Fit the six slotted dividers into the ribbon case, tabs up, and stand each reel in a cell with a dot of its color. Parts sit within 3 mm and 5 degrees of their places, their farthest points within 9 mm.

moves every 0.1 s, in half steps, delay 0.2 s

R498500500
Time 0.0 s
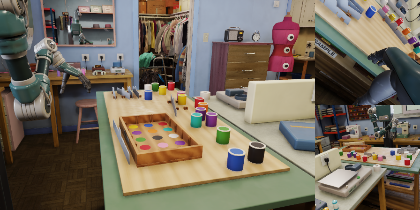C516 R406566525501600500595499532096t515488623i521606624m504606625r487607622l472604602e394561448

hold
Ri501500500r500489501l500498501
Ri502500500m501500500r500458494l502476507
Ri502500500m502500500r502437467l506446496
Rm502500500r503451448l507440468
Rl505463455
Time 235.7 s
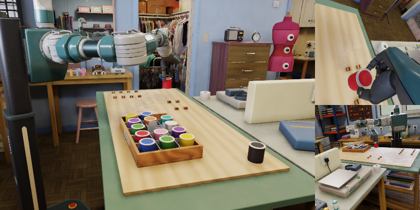C516 R514552539501600500549499587026t515519624i514573625m507545563r490543556l478542551e478511442

R483498385
R483500385
R485498388t501520496i503481496e413524440
R483498387500498500500e415528451
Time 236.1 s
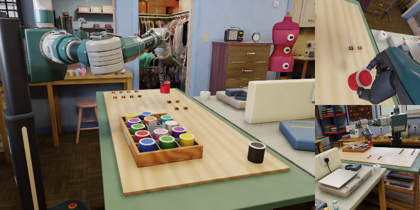C516 R511552515500600500548500588026t515519624i514573625m507545563r490543556l478542551e462515425

R483500387e414526457
R483504387e415522463
R485510398e426522473
R488516415t502519496
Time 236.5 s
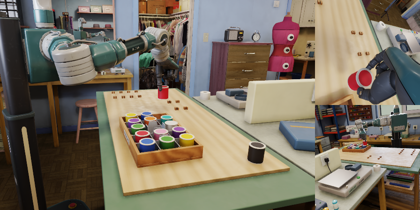C516 R508552491501600501547499588026t515519624i515574625m507545563r490543556l478542551e444520413

R491522444
R495522469
R498514489
hold
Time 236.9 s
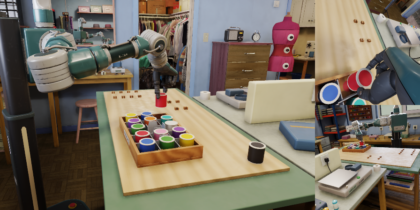C516 R505556475500600500548499588026t515519624i515573625m507545563r490543556l478542551e430524409

hold
hold
R498498502500498500500
R498502502
R498524502500500500500
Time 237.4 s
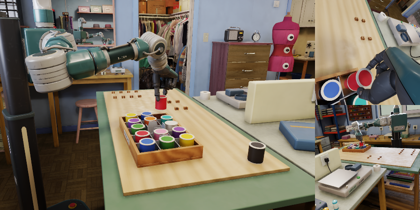C516 R505557474500600500547500588026t515519624i515573625m507545563r490543556l478542551e429524409

R498546502
R496560501
R498560502500502498500e490510498
R498548502
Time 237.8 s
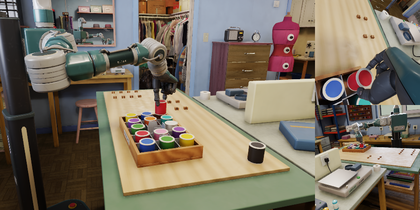C516 R505563474500600500547500588026t515519624i515573625m507545563r490543556l478542551e428524408

R498532502
R500518502
R500510502
Rt502518497i502482496
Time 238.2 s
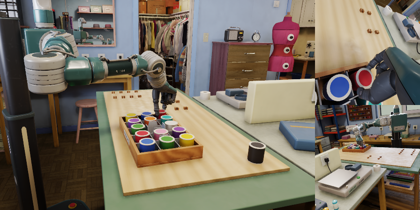C516 R505573474501600500548499588026t515519624i515573625m507545563r490543556l478542551e427525408

hold
hold
hold
hold
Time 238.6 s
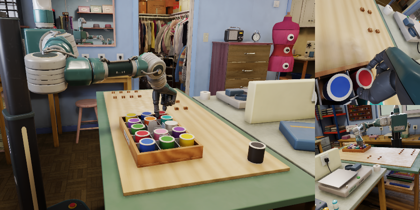C516 R505574474501600500548499588026t515519624i515574625m507545563r490543556l478542551e427525408

R499500504t502517496i502483496
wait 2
Rt502519496i502482496
Rt502520496i502480495
Rt501516497i501485497
Rt500505499i500495499
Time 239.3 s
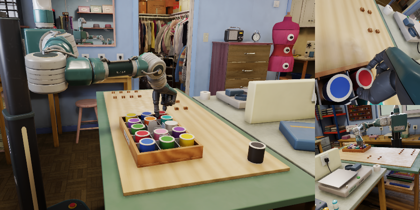C516 R505574474501600500548499588026t516519624i515573625m507545563r490543556l478542551e427525408

R498498502t500499500i500501500
Rt500499500i501501500
Rt500498500i501501500
Rt500498500i500502500
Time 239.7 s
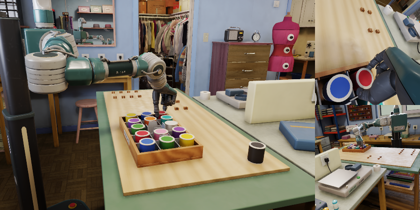C516 R505574474501600500548499588028t516517624i515575625m507545563r490543556l478542551e427525408

Rt500495500i500506500m500499502r500499501l500499501
Rt500493500i500508500m500499505r500498504
R500488500m500500506l501498505
R502464498500504500500m500500506r500499507l501499503
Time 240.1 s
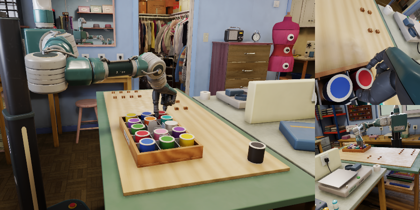C516 R505573474501600500548499588034t516514624i515580625m507545564r490542557l478541551e427525408

R515444486500512500500m500500506l501499506
R541444462498524500500m500499505r500500504e510498502
R566456438498532500500r500500502l500499504e519500505
R578474424500536500500t499500500r500500502
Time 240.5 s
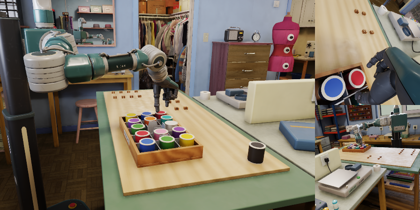C516 R508566472501600500553499585040t516509624i515584625m507544572r490541564l479539557e427524408

R580488423500536500500l500500501
R581496421500536500500
R580498423498536500500
R581498421498536500500e540494513
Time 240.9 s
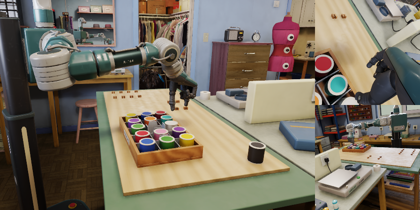C516 R524561456500600500572500569040t515509624i515584625m507543574r490541566l479539560e431523409

R581500421498536500500e544494516
R583500421498536498500e551494521
R580498423498536498500e557488524
R580496423498538498500e560486529
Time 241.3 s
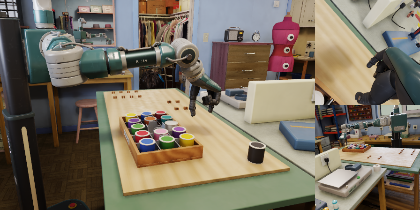C516 R541561439499600501588500548040t515509624i515584625m507543574r490541566l479539560e439521412

R581502421498538500500
R583500421498536500500
R578504424498534500500
R570508433496532497500
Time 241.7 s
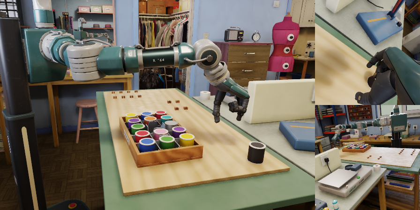C516 R558561422499600501597500523040t515509624i515584625m507543574r490541566l479539560e451518417

R556512447496526497500
R534514465496518497500
R518512481496512497500
hold
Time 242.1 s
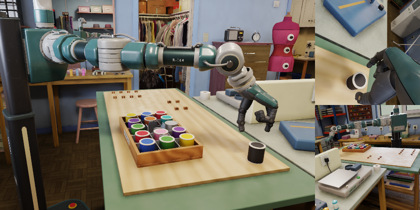C516 R572563409499600501600501503040t515509624i515584625m507543574r490541566l479539560e468514430

hold
hold
R491498503500500500500
hold
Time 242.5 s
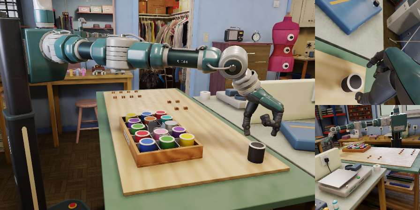C516 R574565406500600500600500499040t515509624i515584625m507543574r490541566l479539560e473514435

R493498505
hold
hold
hold
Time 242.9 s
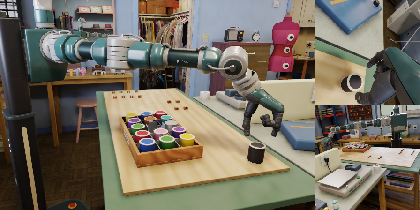C516 R574565406500600500600500499040t515509624i515584625m507543574r490541566l479539560e473514435

R491518505500510500500
R489538506500518500500
R489544504500514500500
R491536503500506500500
R493522505
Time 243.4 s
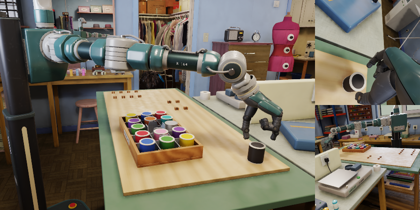C516 R574569407500600500600500493040t515509624i515584625m507543574r490541566l479539560e471515434

R493510505
R491502503
hold
hold
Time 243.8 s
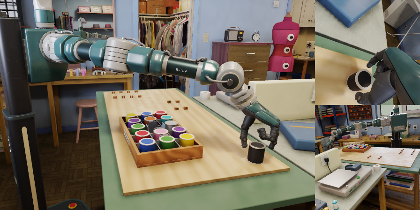C516 R574575407500600500600500490040t515509624i515584625m507543574r490541566l479539560e472516434

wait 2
R491498507t500503500i499497500
R488498508t500509500i499492500
R487498506t500512500i500488500
Rt500502500i500498500
